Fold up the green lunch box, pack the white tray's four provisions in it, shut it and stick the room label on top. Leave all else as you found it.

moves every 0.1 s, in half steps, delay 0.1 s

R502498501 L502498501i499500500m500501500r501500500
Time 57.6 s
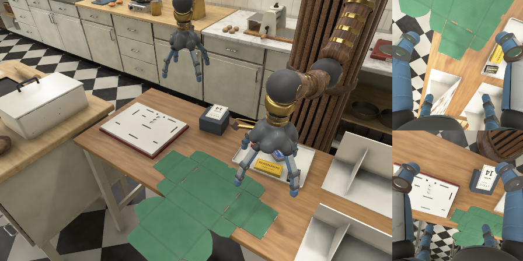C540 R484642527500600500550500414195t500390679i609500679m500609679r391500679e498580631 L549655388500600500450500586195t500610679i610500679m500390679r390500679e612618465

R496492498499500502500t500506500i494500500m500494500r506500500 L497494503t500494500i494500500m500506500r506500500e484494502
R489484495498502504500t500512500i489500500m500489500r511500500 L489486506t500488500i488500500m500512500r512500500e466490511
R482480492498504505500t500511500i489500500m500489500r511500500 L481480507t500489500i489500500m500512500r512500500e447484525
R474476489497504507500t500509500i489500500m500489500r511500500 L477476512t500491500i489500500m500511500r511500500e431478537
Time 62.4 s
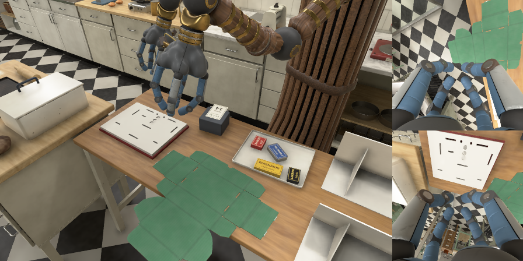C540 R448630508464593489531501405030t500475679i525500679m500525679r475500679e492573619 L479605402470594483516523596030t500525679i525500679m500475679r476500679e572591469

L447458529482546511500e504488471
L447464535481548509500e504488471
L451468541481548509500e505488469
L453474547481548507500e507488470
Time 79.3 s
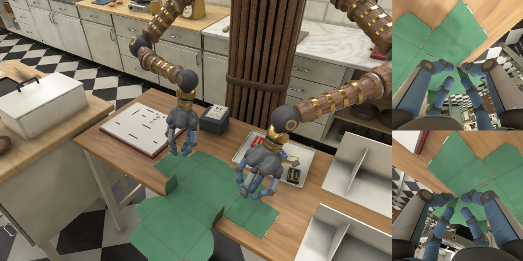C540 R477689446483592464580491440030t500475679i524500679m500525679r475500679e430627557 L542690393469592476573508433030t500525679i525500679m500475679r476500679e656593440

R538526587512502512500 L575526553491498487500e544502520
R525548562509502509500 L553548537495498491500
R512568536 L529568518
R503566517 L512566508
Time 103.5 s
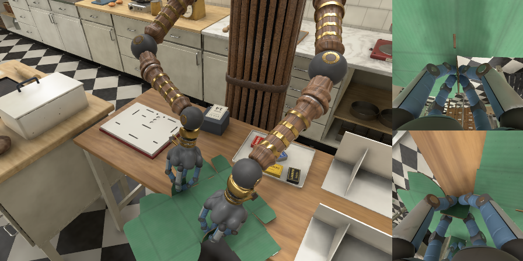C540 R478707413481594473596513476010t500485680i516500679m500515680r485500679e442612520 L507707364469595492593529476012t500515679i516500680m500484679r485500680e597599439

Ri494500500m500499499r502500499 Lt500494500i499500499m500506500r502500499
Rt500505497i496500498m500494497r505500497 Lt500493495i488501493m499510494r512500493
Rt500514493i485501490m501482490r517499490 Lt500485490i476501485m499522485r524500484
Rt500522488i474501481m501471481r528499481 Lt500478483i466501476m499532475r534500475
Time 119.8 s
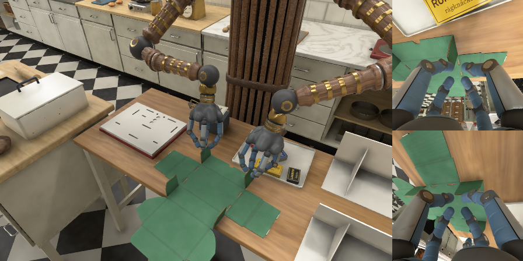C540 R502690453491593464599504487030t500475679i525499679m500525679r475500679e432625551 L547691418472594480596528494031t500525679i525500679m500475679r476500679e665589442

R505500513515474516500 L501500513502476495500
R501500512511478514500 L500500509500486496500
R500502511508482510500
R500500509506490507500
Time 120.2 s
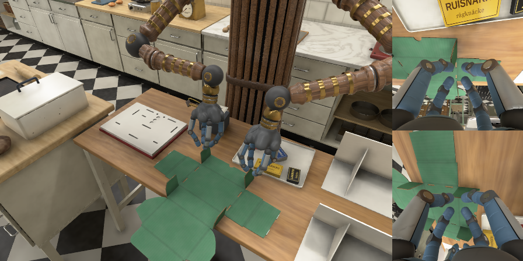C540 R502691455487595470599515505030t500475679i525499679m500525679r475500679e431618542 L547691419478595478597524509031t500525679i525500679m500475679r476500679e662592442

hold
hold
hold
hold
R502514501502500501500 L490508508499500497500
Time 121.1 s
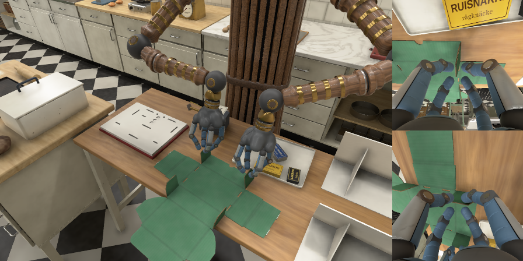C540 R502697455484595473598519509030t500475679i525499679m500525679r475500679e433619539 L544696422480595477597522509031t500525679i525500679m500475679r476500679e657595442

R501536503 L502540501
R501534503 L504538500e489516504
R502530501 L504532500
R502516501 L502518501
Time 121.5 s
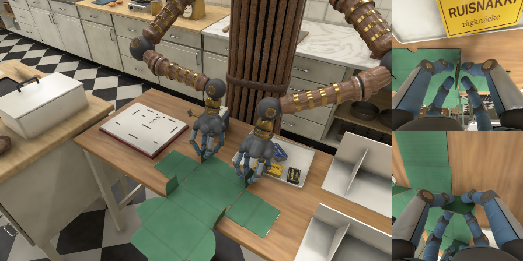C540 R503705455484595473598519509030t500475679i525499679m500525679r475500679e435621540 L545705421481595476597522509031t500525679i525500679m500475679r476500679e656600443

R499504502
hold
Rt500503500i497501500m500497500r503500500 Lt500497500i496500500m500503500r503500500
Rt500506500i495501500m500494500r505500500 Lt500494500i494500500m500505500r505500500
Rr506500500
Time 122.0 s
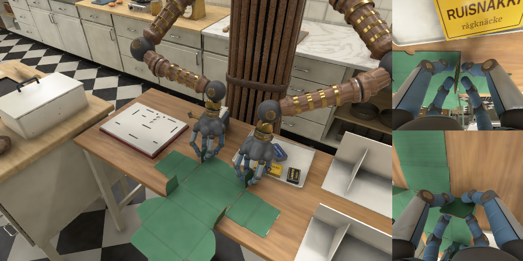C540 R503707455484595473598519509029t500476679i525500679m500524679r476500679e435622540 L545707421481595476597522509030t500525679i525500679m500475679r476500679e655601443

Rt500506500i495500500m500494500r506500500 Lt500494500i494500500m500505500r505500500
Rt500506500i495500500m500494500r506500500 Lt500494500i494500500m500505500r505500500
Rt500506500i495500500m500494500r506500500 Lt500494500i494500500m500505500r505500500
Rt500506499i494500499m500493499r506500499 Lt500494500i493500499m500506500r506500500
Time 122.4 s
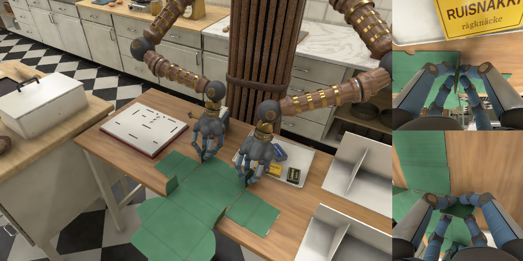C540 R503707455484595473598519509014t500484679i519500679m500518680r482500679e435622540 L545707421481595476597522509016t500517679i518500680m500481679r482500679e655601443

Rt500501499i494500499m500493499r506500499 Lt500499499i493500499m500506500r506500500
Ri495500500m500499499r502500499 Li498500499m500501499r506500499
Rt500503499i499500499m500496498r503500498 Lr506500500
Rt500512494i488500492m501485491r514500491 Lt500489495i486500492m499513493r512499493
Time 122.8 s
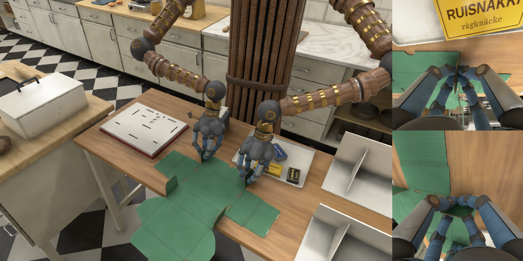C540 R503707455484595473598519509009t500485679i514500679m500513680r486500680e435622540 L545707421481595476597522509010t500515679i513500680m501485680r487501680e655601443

Rt500520489i477501483m501473483r526499483 Lt500481490i474500483m499525485r523499484
Rt500524484i470501477m501466475r533499476 Lt500475485i465501475m499534477r532499475
R498496504500498500500i472501479r532499477 L500496504
R495494502500496500500t500522485i472501480m501468476 L498494505500498500500t500479486
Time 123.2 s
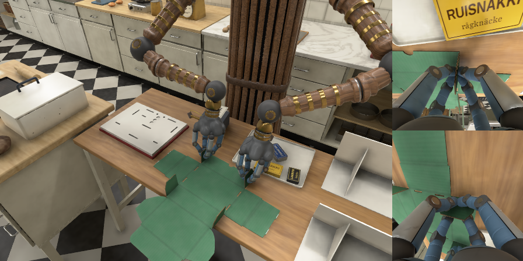C540 R503707455484595473598519509003t500489678i511499677m499511679r489501678e435622540 L545707421481595476597522509004t500511678i511499679m501488678r490500679e655601443

R489494500500494500500i473501481r531498478 L496494509500494500500
R486498498500492500500 L495496511500490500500
R482498496500488500500 L493498515500488500500
R478498495500484500500 L492498518500486500500
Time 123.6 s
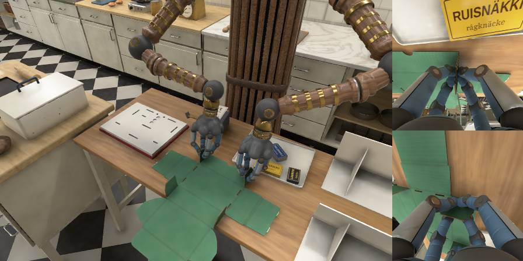C540 R501706454485595473597519513003t500489678i511499677m499511678r489501678e433620540 L544706422482595475597522513003t500511678i511499678m501488678r490500679e655602444

R475498493499482497500 L491498520500482500500
R470498493499482497500 L488500523498482499500
R466498493500482500500 L484500526498482499500i468503476m498531478r531499475
R463498494500480500500 L479500528500480500500
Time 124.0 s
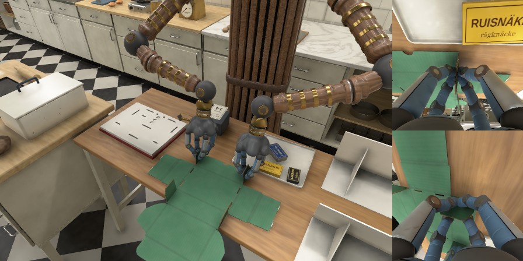C540 R496706453488595471595519524003t500489678i511499677m499511678r489501678e428616542 L543706425485595474595522523003t500511678i511499678m501488678r490500679e652607445

R460498497500480500500i473502481r531497477 L475498531500480500500
R458498501501480498500 L470498533500482500500e459526503
R456498504499482497500 L467498534498482499500e454524504
R455498508498484499500 L464500536498484499500e454526505
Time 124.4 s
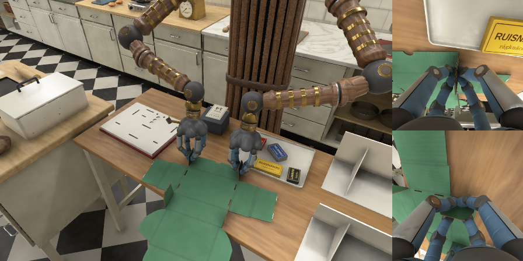C540 R486706451493595470590519539003t500489678i511499677m499511679r489501678e423609545 L537706432489595472590521538003t500511678i511499678m501488678r490500678e646613447

R458498510500488500500 L466498533499488502500e455522506
R465498510500490500500i474503481r531496477 L469500530499490502500
R474500508500492500500 L478502521500492500500i468504476m497530479r531499476
R486504507 L487504514500496500500
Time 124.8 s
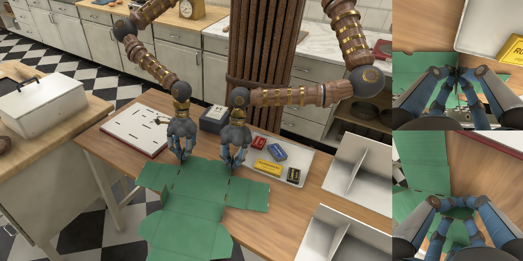C540 R477706453496595469586519548003t500489678i511499677m499511678r489501678e417604551 L529706439492595470586522547003t500511678i511499678m501488678r490500678e637618448

R496502505 L494502508
hold
R502498501
R502498501
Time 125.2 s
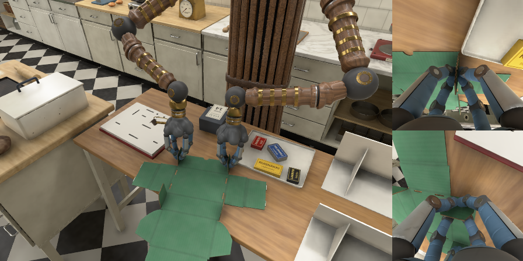C540 R475707453497595469585519550002t500489678i511499677m499511678r489501678e416603552 L527707441493595470585521549003t500511678i511499678m501488678r490500678e634620449

hold
Ri474504481m501468476r531495477
L502500501
R504498500 L504500500
hold
L502498501t501479487i467505476
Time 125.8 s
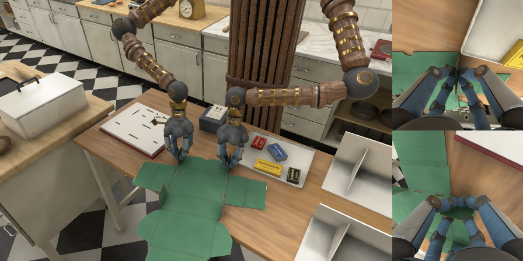C540 R475707453497595469585519549002t500489678i511500677m499511678r489501678e416604552 L528707440493595470585521549003t500511678i511499678m501488678r490500678e634620449

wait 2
Rt500511493i486503492m501483489r516497490 Lt500489494i482503490m498516491r517499489
Rt500499500i499500500m500499500r501500500 Lt500500499i499500500m500501500r501500500
Ri501500500m500501500r499500500 Lt500501500i501500500m500499500r499500500
Rt500499500i501500500m500501500r499500500 Lt500501499i501500499m500499499r499500499
Rt500499499i502501499m500501499r499500499 Lt500501499i501500499m499499499r498500499
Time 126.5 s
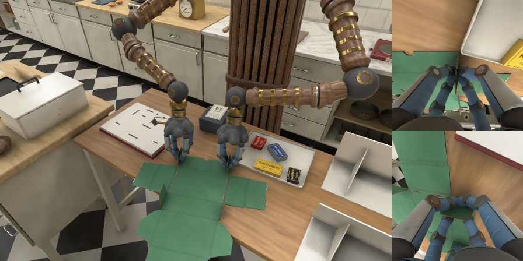C540 R475707453497595469585519550007t500487679i512499678m499513680r487501679e416604552 L528707440493595470585521549007t500513679i513499680m502486679r488501679e634620449

Rt500498499i502501499m500502499r498499499 Lt500502499i502501499m499498499r498500499
Rt500491499i510501500m501508499r491499499 Lt500509500i509501499m499491500r490499500
Rt500487500i515501501m501510500r487498500 Lt500513500i513501499m499487500r486499500
Rt500491501i512501502r490499501 Lt500510501i511501500m499490501r489499501
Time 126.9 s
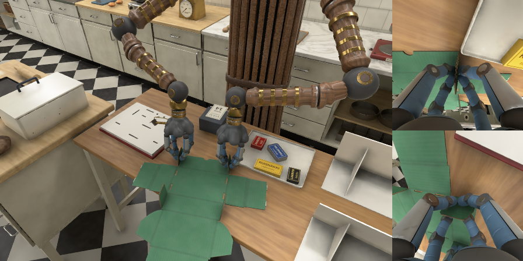C540 R475707453497595469585519550013t500484678i515499677m499516678r484501678e416604552 L528707440493595470585521549013t500516678i516499678m501483678r485501678e634620449

Ri505500502r495500501 Lt500504501i505501501m499496501r495500501
R499486502i499500501 L499486502
R499466502t500501500 L497466503t500499500
R497446501 L495446502t500499500i499500500
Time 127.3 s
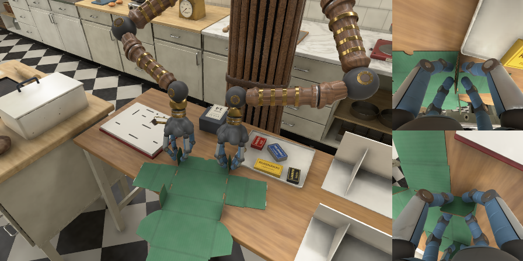C540 R475706453497595469585519550030t500474679i526500679m500524679r475500679e416603552 L527706440493595470585522549032t500526679i526500679m500474679r475500679e634619449

R500436500 L496436498e494472480
R514444480502498495500 L511444485499510497500
R534466449509496484500 L535464461496524494500
R552482425510496478500 L553478445494534493500
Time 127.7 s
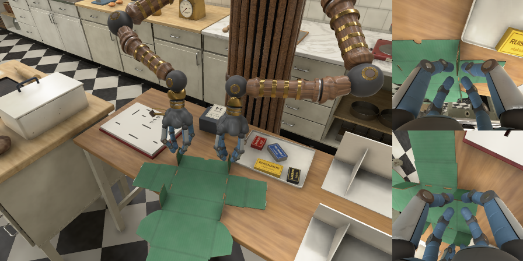C540 R475694451499595469585517550030t500475679i524500679m500524679r475500679e414597551 L527694439493595470586521546030t500525679i525500679m500475679r475500679e635613445

R559486417511494476500 L561482438495536491500
R560494420511494476500 L560484439495534491500e555436481
R558508425509496475500 L559488443495534491500e550438485
R552532438507496475500 L557498442493536490500e546444490
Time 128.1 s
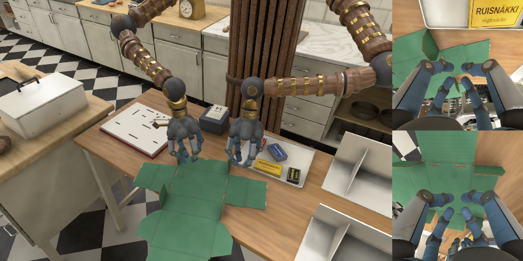C540 R488691434516596478584498554029t500475679i524500679m500524679r475500679e422597535 L539690426490594468596517521030t500525679i525500679m500475679r475500679e648601440

R542556455505498478500 L554510439494534489500e535450491
R532570473503500484500 L552520438493532486500e521458492
R523566482500500489500 L550528437493532486500e514464493
R513554491501500494500 L546538442493530486500e507476494
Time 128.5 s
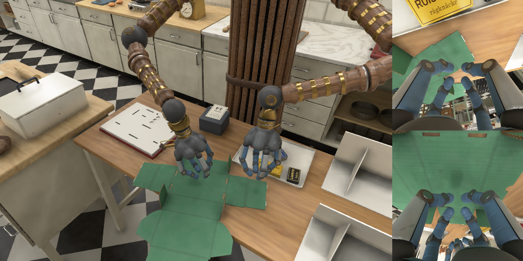C540 R499702423532593485581481555029t500475679i524500679m500524679r475500679e433606525 L552692412490594466599508494030t500525679i525500679m500475679r475500679e656589439

R504542500 L542546451492526488500e500486496
R498528504 L530548467495520491500e496504500
R499514506 L516544485e492520503
Rt500497502i503498502 L505534498e490520502
